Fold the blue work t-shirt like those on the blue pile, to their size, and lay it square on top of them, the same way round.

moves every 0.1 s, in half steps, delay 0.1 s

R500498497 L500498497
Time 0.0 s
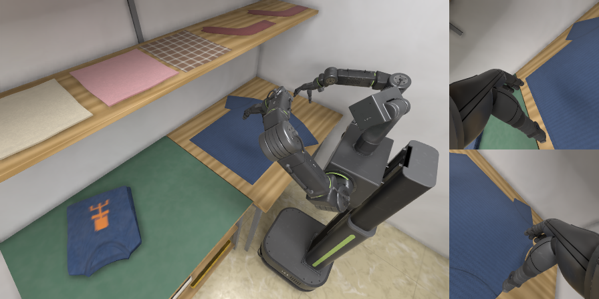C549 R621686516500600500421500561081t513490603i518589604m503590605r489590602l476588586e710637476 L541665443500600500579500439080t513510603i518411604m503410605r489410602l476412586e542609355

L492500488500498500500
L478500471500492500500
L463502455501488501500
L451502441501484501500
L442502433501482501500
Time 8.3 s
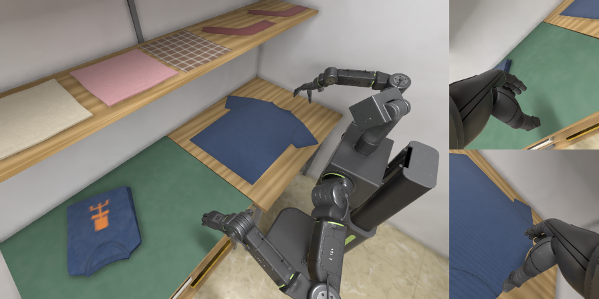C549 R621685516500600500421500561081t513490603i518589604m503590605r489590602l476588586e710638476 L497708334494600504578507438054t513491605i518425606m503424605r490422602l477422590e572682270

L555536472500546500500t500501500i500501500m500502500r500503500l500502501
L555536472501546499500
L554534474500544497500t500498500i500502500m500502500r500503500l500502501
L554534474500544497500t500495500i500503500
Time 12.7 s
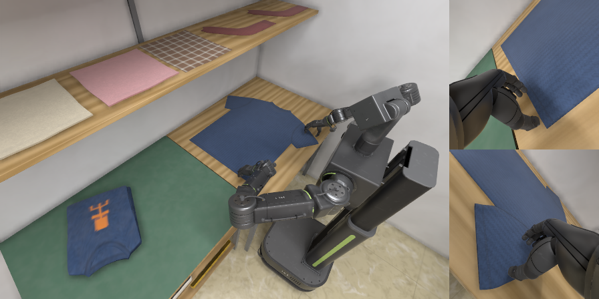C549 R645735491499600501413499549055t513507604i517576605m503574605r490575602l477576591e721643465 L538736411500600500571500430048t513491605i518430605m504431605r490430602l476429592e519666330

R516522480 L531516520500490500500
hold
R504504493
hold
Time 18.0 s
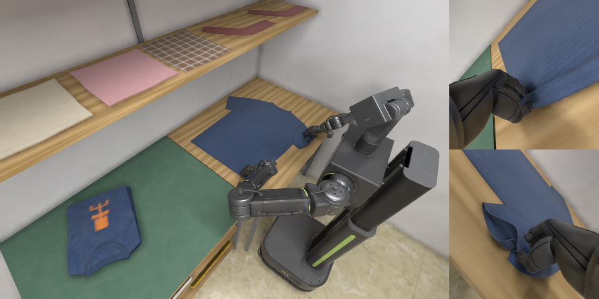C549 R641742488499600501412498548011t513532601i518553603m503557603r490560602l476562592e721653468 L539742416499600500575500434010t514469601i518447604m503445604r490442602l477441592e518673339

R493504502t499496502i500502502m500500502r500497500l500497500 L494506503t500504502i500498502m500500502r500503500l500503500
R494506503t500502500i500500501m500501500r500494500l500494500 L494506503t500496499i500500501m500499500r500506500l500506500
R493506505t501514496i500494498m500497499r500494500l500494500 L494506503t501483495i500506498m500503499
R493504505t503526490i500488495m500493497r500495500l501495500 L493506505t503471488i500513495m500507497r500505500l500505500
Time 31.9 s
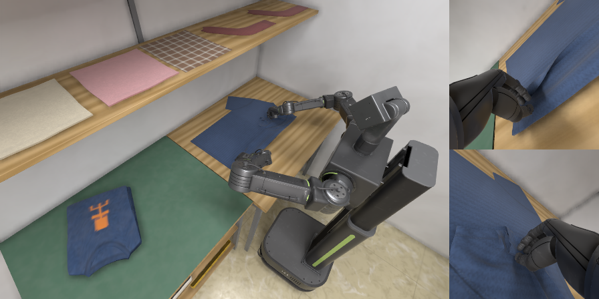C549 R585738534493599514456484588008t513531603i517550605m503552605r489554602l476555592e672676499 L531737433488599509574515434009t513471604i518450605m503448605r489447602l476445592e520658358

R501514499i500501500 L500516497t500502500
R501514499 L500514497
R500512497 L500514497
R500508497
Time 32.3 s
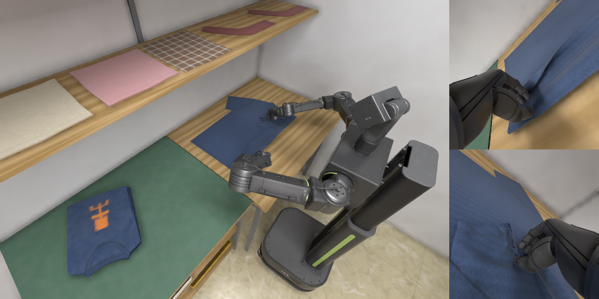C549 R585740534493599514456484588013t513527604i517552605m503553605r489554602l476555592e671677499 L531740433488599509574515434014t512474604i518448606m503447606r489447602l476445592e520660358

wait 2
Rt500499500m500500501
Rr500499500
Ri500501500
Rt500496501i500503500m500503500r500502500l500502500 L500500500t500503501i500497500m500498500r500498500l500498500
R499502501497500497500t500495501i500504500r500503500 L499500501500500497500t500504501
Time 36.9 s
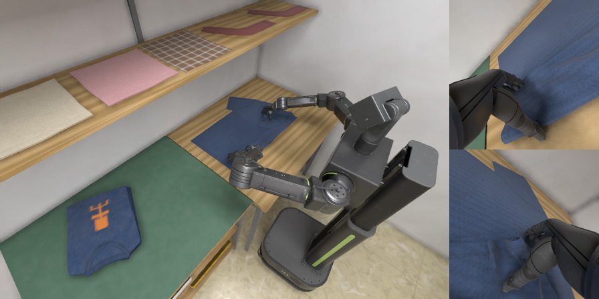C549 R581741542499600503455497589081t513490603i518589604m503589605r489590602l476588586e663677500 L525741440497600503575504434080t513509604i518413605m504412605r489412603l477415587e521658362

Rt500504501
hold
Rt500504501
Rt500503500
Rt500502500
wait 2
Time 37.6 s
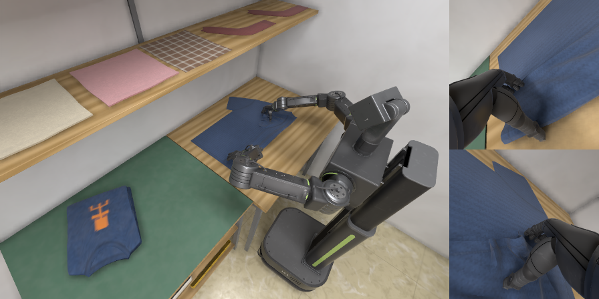C549 R581741542499600503455497589081t513492603i518589604m503589605r489590602l476588586e663677500 L525741440497600503575504434080t513509604i518413605m504412605r489412603l477415587e521658362

hold
hold
hold
hold
hold
hold
hold
hold
hold
hold
Rt499502500
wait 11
Rt500502501
hold
L503500497
Rt500502500 L505500494
L507498493
L508498491
L509498490m499501500
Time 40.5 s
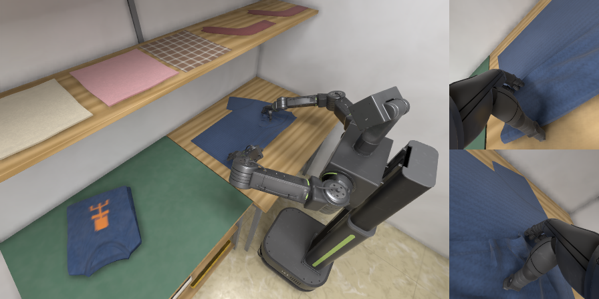C549 R581741542499600503455497589081t513492603i518589604m503589605r489590602l476588586e663677500 L525742439497600503575504434080t513509604i518413605m504412605r489412603l477415587e521658362

L511500488
L511500488
L512500487
L512500487
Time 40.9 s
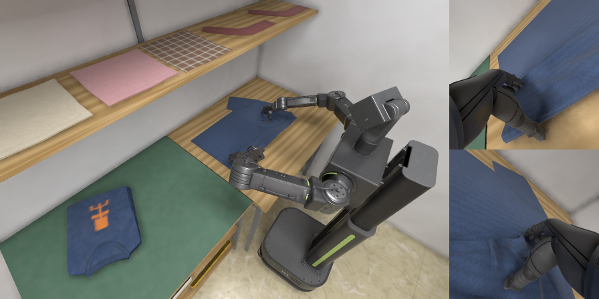C549 R581741542499600503455497589081t513492603i518589604m503589605r489590602l476588586e663677500 L527741438497600503575504434080t513509604i518413605m503412605r489412603l477415587e521658361

L512500487
L514500488
L512498490
L511498491
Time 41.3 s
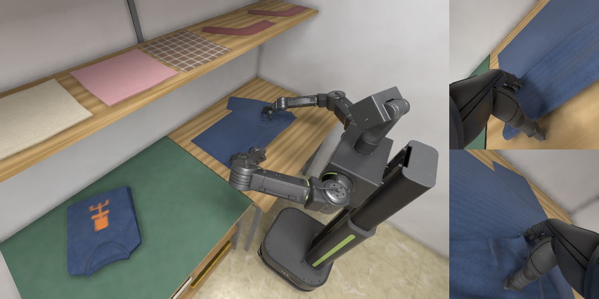C549 R581741542499600503455497589081t513492603i518589604m503589605r489590602l476588586e663677500 L528742436497600503575504434080t513509604i518413605m503412605r489412603l477415587e521659360

L508498491
hold
hold
hold
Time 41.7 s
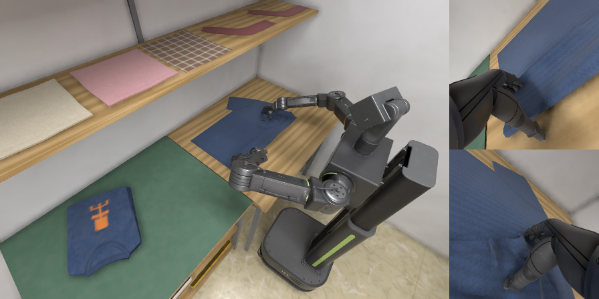C549 R581741542499600503455497589081t513492603i518589604m503589605r489590602l476588586e663677500 L530741435497600503575504434080t513509604i518413605m503412605r489412603l477415587e520659360

hold
hold
hold
L501500499
hold
hold
hold
hold
hold
hold
hold
Lm501500501
hold
hold
hold
hold
Lm500501500
hold
hold
hold
hold
hold
hold
hold
hold
hold
Lm499501499
hold
hold
hold
hold
Lm501500501
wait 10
Lm500499500
hold
hold
hold
hold
hold
hold
R500492500t499505502i500497501m500496500r500496500l500497502 L500492497t500498501i500502501m500502500r500502500l500501500
R499484499500498500500i500496501 L499482499m500503500
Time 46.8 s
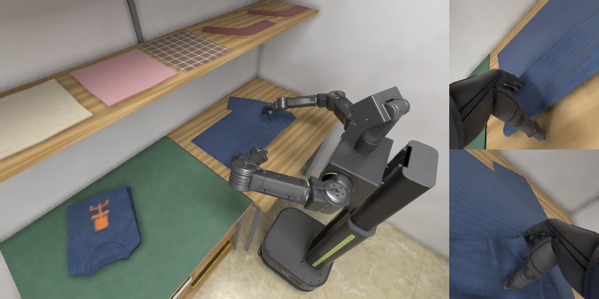C549 R581741542499600503455497589081t513492603i518589604m503589605r489590602l476588586e663677500 L530741435497600503575504434080t513509604i518413605m503412605r489412603l477415587e520659360

R496474499500496500500 L494474497e500478494
R494468497500494500500t499506502i500498500m500498500r500499500 L491470498t500498500i500503500m500502500r500501500l500502501e501474496
R489466498500494500500t500502501i500496500m500495500r500496500l500497502 L484468496t500495500i500504500m500505500r500504500
R482464499500494500500t500504500i500495500l500496502 L477466498499500499500t500495500i500504500l500503501
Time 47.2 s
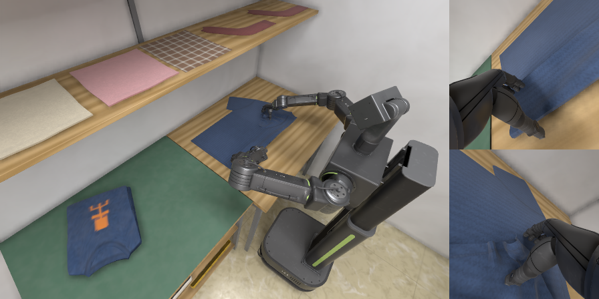C549 R580738542499600503454497589074t512498605i518584605m503585605r489586602l476585587e663676500 L529738435497600503575504434078t513506604i518416606m504415605r489414603l477419589e520656359

R473466500500492500500t501501499i500495500m500495500r500496500 L466468499t500495500i500504500m500505500r500504500
R463468499499492499500i500495500m500495500r500496500l500497501 L456470500t500495500i500504500m500505500r500506500l500504502
R456472498499492499500t500502499i500495500m500495500r500496500l500497501 L445474501t500495500i500504500m500505500r500504500l499502501
R449476499499492499500t500504500i500495500m500495500r500495500l500496502 L435476500499500499500t500495500i500506500m500507500r500506500l499504500
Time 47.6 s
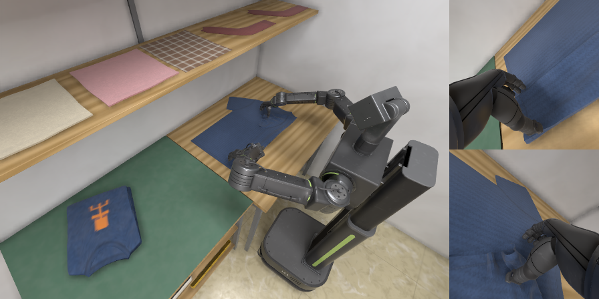C549 R576733542499600502450497587066t513500605i518578605m503579605r489580602l476580590e661675500 L524733435498600502575503434065t513499604i518422606m504422605r489421602l478424591e520652356

R441480500499492499500t500505500i500495500m500495500r500495500l500494502 L424480500t500495500i500504500
R435484500500492500500t500506500i500495500m500495500r500495500l501493501 L418484501t500495500i500504500m500505500r500506500l500504500e495508479
R429488500500492500500i500496500m500495500r500495500 L409490501t500495500i500504500m500505500l500502500e493516478
R425494499t500504500i500498500m500499500r500495500l500498500 L407494501t500495500i500504500m500505500r500504500e495516487
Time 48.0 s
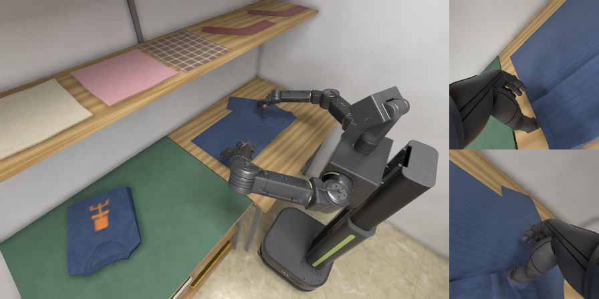C549 R567730543500600501446499584054t513506604i518571605m503573605r489574602l477572592e653674500 L512730435499600501575501434053t513494604i518427606m504428605r489427602l477429592e520651353

R424498500500494500500t501516499i500492500m500496500 L404498498499500499500i500504500r500504500
R425500499500494500500t500504500i500498500m500499500 L405500500t500496500i500501500m500501500
R431502501499494501500t500499500i500501500 L411502499t501487498i500506499m500504499
R439502501 L422504502t500498500i500501500m500501500
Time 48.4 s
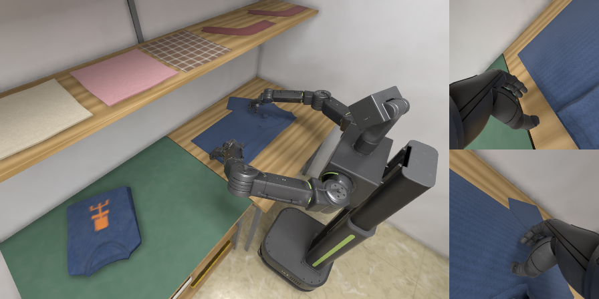C549 R555730543500600501443500582040t513515604i518566605m503570605r489570602l477572592e640675498 L497730435500600500575500433045t513489604i518431606m504432605r489431602l477430592e519653351

R457502499 L446502499t500502500i500501500
R477500498501498501500t500498500 L472500498501498501500m500498500
hold
hold
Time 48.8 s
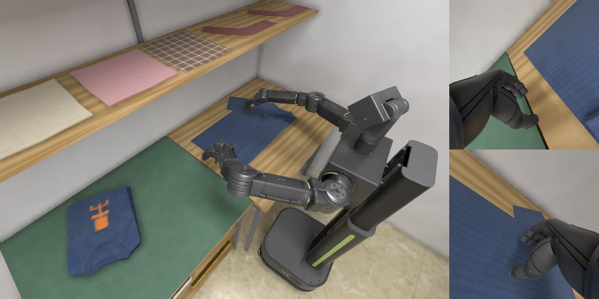C549 R548731543500600500442500582048t513510604i518570605m503570605r489570602l477572592e631676495 L488731435500600500575500434042t513488604i518433605m504433605r489431603l477430592e519655352

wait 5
L503498500
hold
hold
hold
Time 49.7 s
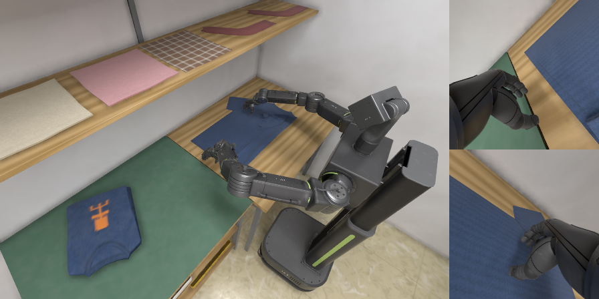C549 R548731543499600500442499581048t513509604i518570605m503570605r489570602l477572592e631676495 L488731436500600500575501434043t513488604i518433605m504432605r489431603l477430592e519655352

B501499500
B504491500
B511478500
L504500504 B518465500
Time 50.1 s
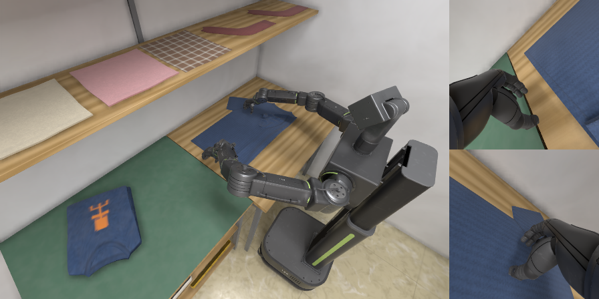C549 R548730544500600501442499581048t513509604i518570605m503570605r489570602l477572592e632676496 L489731437500600501575501434043t513488604i518433605m504432605r489431603l477430592e519655353

B521459499
B520461499
B515472500
B508487500
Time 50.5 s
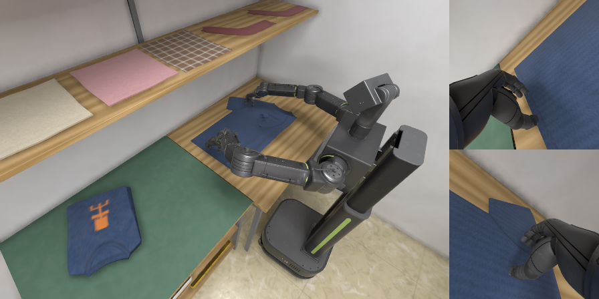C549 R552732564499600500442500582048t513509604i518570605m503570605r489570602l477572592e635676513 L493731457499600500575500434043t513488604i518433605m504432605r489431603l477430592e523655371

B507497500
R498490487501500499500 B516499500
B528497501
B539494500
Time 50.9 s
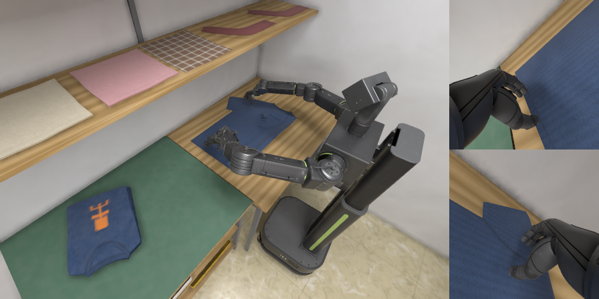C549 R549729566499600501442499581048t513509604i518570605m503570605r489570602l477572592e633676519 L490730459499600501575501434043t513488604i518433605m504432605r489431603l477430592e521655376

B545493500
B547493500
B545493501
B539494501
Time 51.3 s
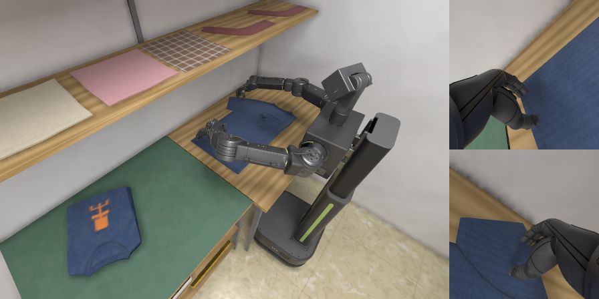C549 R535731582500600500442500581048t513509604i518570605m503570605r489570602l477572592e620676531 L476731475500600500575500434043t513488604i518433605m504432605r489431602l477430592e509655389

B530496500
B519497500
hold
R505494494
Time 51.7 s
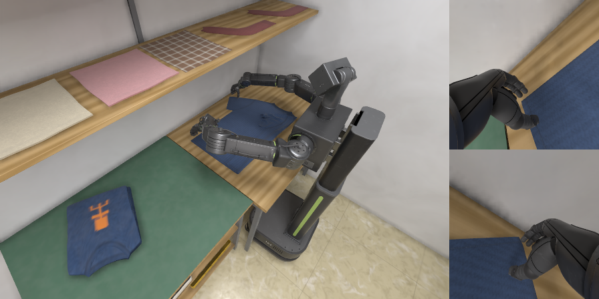C549 R527731590500600500442500581048t513509604i518570605m503570605r489570602l477572592e612676541 L468731483500600500575500434043t513488604i518433605m504432605r489431603l477430592e499655398

hold
hold
hold
hold
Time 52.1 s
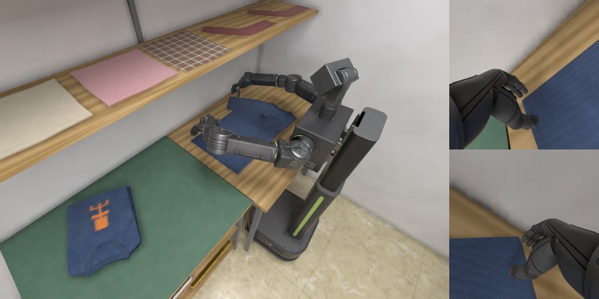C549 R528731589500600500442500581048t513509604i518570605m503570605r489570602l477572592e611676541 L469731482499600500575501434043t513488604i518433605m504432605r489431603l477430592e499655398

hold
hold
hold
hold
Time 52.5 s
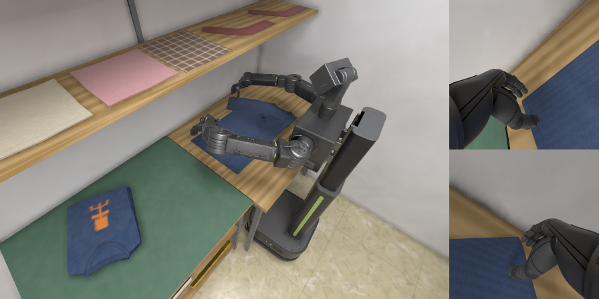C549 R528731589500600500442500581048t513509604i518570605m503570605r489570602l477572592e611676541 L469731482500600500575501434043t513488604i518433605m504432605r489431603l477430592e499655398

R499506499 L499506499
R497514500 L497514500
R494522500 L494524500
R493528502 L493530499
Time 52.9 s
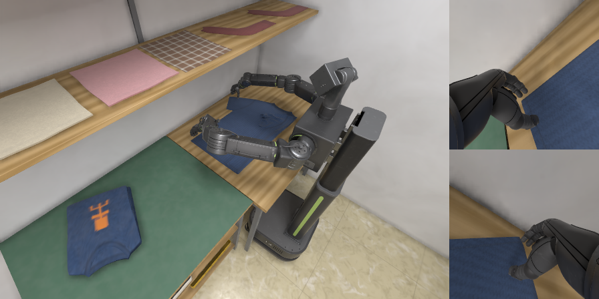C549 R527732590500600500442500581048t513509604i518570605m503570605r489570602l477572592e610676541 L468732482500600500575501434043t513488604i518433605m504432605r489431603l477430592e499655399

R490532502 L490534499
R490534502501500501500 L492534500
R492530500 L492532500
R493526502 L493526499500500500500
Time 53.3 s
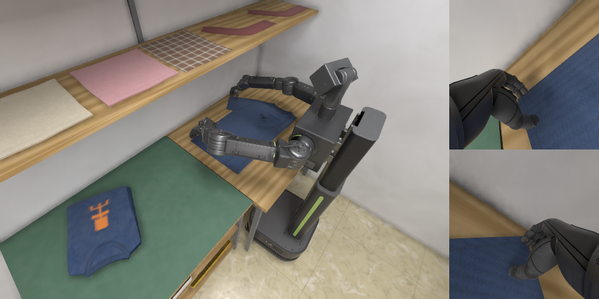C549 R525737590500600500442500581048t513509604i518570605m503570605r489570602l477572592e607679539 L467737482500600500575500434043t513488604i518433605m504432605r489431603l477430592e499659400

R497516500 L496516499
R499508499 L499508499
hold
hold
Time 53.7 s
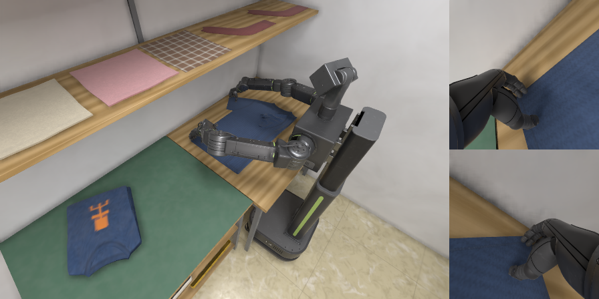C549 R524740591499600501442499581048t513509604i518570605m503570605r489570602l477572592e605681537 L466740483500600500575500434043t513488604i518433605m504432605r489431603l477430592e499661401

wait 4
R503496497
hold
hold
hold
R503498497
R503500497 L501500499
R503504497 L503504497
R503506497 L503506497
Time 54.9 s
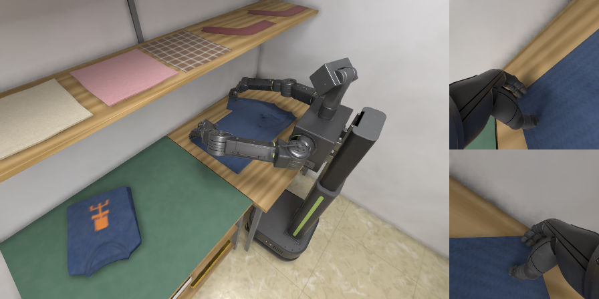C549 R525740591499600501442499581048t513509604i518570605m503570605r489570602l477572592e605681537 L466740483500600500575500434043t513488604i518433605m504432605r489431603l477430592e499661401

R503506497 L501506499
R503506497 L501506499
R503506497 L501506499
R503506497 L501506499
